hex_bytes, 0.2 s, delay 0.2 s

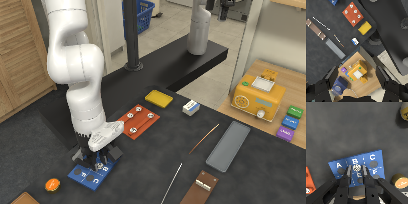R -147 589 426, 0 100 0, -67 0 -74, 23. L 172 295 708, -6 99 -9, -19 8 98, 85. Camera 1444, 0 66 75, 100 0 0

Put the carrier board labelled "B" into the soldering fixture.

7EE7F86E67878C8800540800800800800800800000
